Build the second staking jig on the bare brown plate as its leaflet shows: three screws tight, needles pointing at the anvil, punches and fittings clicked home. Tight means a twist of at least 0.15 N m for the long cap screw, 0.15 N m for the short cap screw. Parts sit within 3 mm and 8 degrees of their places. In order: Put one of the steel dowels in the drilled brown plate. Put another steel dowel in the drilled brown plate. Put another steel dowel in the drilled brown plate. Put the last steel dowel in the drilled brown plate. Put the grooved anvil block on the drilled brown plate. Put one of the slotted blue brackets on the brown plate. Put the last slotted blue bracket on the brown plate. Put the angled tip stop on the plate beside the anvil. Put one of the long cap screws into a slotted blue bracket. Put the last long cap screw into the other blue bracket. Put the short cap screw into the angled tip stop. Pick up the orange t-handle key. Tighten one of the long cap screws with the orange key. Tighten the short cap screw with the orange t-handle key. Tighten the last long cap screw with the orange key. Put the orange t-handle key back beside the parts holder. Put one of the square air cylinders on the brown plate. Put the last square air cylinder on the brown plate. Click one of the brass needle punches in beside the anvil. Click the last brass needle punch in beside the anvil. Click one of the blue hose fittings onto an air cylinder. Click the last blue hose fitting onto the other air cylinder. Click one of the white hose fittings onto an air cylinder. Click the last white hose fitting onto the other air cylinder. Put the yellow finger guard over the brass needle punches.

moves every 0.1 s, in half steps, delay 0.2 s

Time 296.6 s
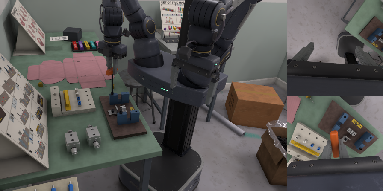C532 R475616479500600500587500450017e461516544 L541591400500600500425500566110e591510457

R501500502500546500500
R501500502500590500500
R501502502500604500500
R500502503500606500500
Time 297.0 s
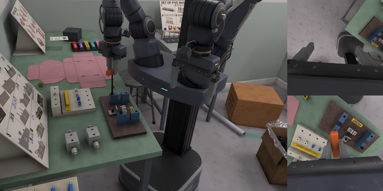C532 R475617479500600500584500446017e461516543 L541591400500600500425500566110e591510457

R500500503500610500500
R501500502500608500500
R501500502501608502500
R500500503501606502500
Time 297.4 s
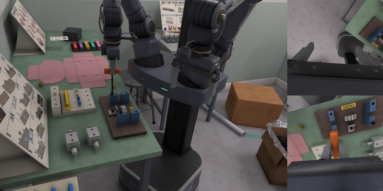C532 R475617479500600500510500401017e466514543 L541591400500600500425500566110e591510457

R500500503500606500500
R500500503500608500500
R501500504501610502500
R501500504501606502500
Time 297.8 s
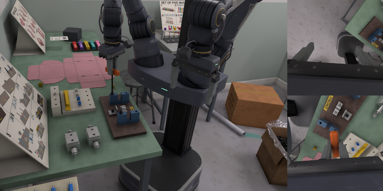C532 R475617478500600500435500424017e470512542 L541591400500600500425500566110e591510457

R500500503500606500500
R500502503502606499500
R500500503502608499500
R502500503500608500500
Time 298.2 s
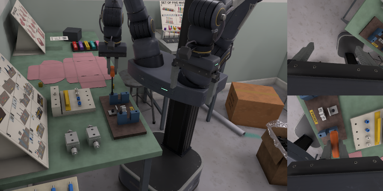C532 R475617478500600500400500497017e474510541 L541591400500600500425500566110e591510457

R502500503500608500500
R502500503502608499500
R500500503502608499500
R501500504502606499500
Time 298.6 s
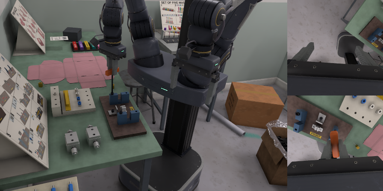C532 R475617478500600500423500563017e479509540 L541591400500600500425500566110e591510457

R502500503500608500500
R502502503500608500500
R501502502502606499500
R501502502500606497500
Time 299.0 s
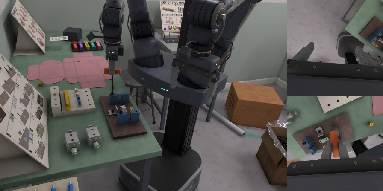C532 R475617478500600500494500600017e484508538 L541591400500600500425500566110e591510457

R501500502499608498500
R502500503500598500500
R501496502500552500500
R501490502500504500500
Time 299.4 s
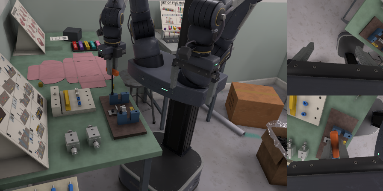C532 R475617479500600500576500565017e490507536 L541591400500600500425500566110e591510457

R500486503499490498500
R500488503499486498500
R501494502500452500500
R501496502500408500500
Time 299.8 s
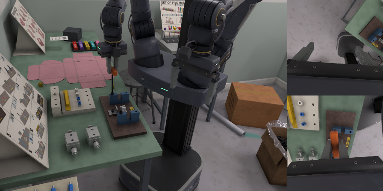C532 R475616479500600500587500550017e492506537 L541591400500600500425500566110e591510457

R500498503500388500500
R500498503500388500500
R500498503500386500500
R501498502500384500500
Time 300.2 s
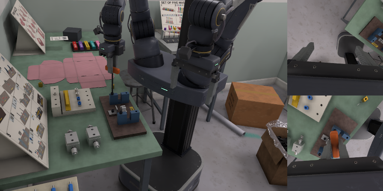C532 R475615479500600500545500589017e487507538 L541591400500600500425500566110e591510457

R501500502500388500500
R500500503500386500500
R500498503500384500500
R500498503500386500500
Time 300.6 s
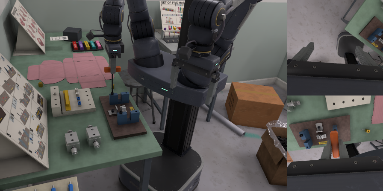C532 R475615478500600500472500596017e482508540 L541591400500600500425500566110e591510457

R501498502500384500500
R501500502500384500500
R500500503500384500500
R500498503500386500500
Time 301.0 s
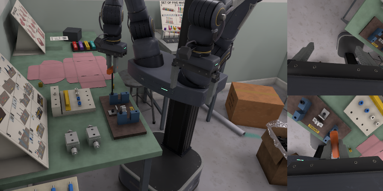C532 R475615479500600501408500540017e477509541 L541591400500600500425500566110e591510457

R501498502500386500500
R501498502500384500500
R501500502500384500500
R500500503500386500500
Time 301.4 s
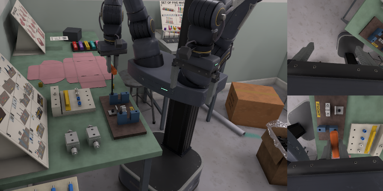C532 R475615479500600501410500456017e472511542 L541591400500600500425500566110e591510457

R500500503500386500500
R501498502499388498500
R501498502499386498500
R501498502498386501500
